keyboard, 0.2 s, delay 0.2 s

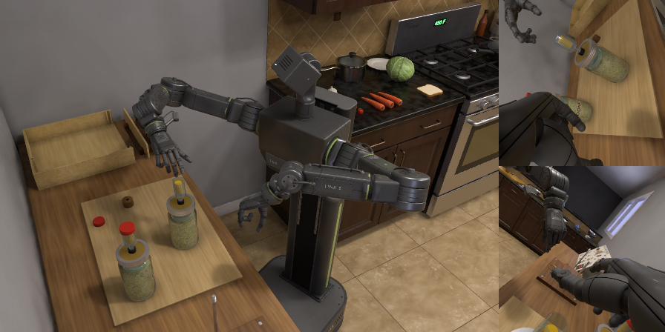R -216 786 1041, 22 94 -25, 41 -33 -85, 29, tips 59 50 89, 17 106 94, 2 76 106, -11 53 96, -19 38 74. L 8 860 875, -12 95 -30, 93 0 -36, 24, tips 13 -14 104, 13 -65 106, 6 -36 62, -8 -34 55, -18 -33 50. Camera 2004, 0 60 80, 100 -1 0

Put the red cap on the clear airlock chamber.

R> x8 thumb 2 -4 2 index -3 -6 6 middle 0 -9 9 ring -1 0 0 little -1 -4 4 L> x1
